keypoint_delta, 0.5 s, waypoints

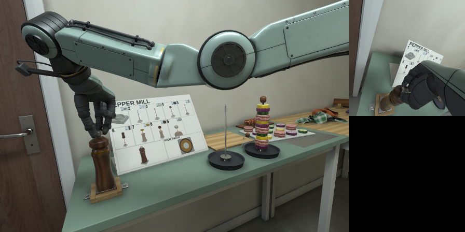R -235 121 484, 0 100 0, 19 0 98, 14, tips 21 41 148, 31 74 150, 8 72 150, -14 52 68. Base. Camera 325, -1 19 98, 100 6 0

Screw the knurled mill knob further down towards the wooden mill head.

R500509500502500513497500486t503532486i496479492m499485493r500500500 B500500500
